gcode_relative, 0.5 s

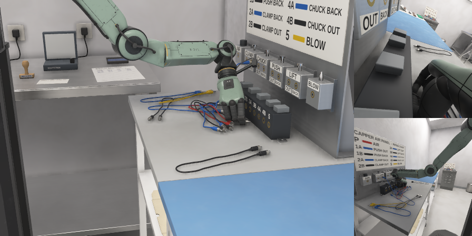R 676 -22 -3, 23 -8 -97, -33 -94 0, 0, tips 22 41 128, 25 67 130, 8 54 76, -13 52 67. Base. Camera 219 -1326 477, 17 93 -32, 98 -18 -1

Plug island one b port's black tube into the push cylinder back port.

G91 G1 X-12.8 Y-6.2 Z42.3 A1.2 B-0.3 C0.8 S0.0
M100 (thumb) -0.2 0.5 0.0
M100 (index) 0.1 -1.3 -0.6
